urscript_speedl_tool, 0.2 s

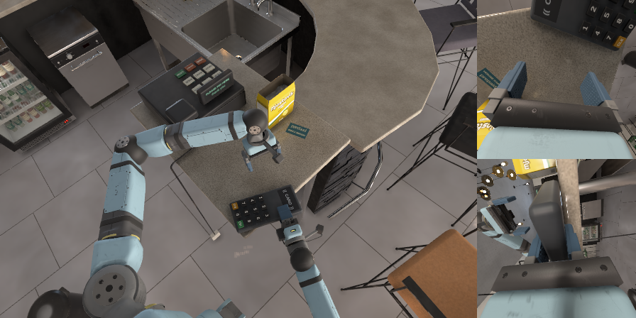R 64 950 327, -28 0 96, 0 100 0, 30. L 3 818 465, 11 98 -18, -91 3 -40, 94. Camera 966, -8 86 50, 100 10 0

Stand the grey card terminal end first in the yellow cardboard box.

speedl(in_tool([0.001, -0.118, 0.000, 0.02, -0.02, -0.06]), a=5) # right
rq_move(254) # right
speedl(in_tool([0.040, 0.021, -0.132, 0.05, 0.26, -0.17]), a=5) # left
rq_move(92) # left
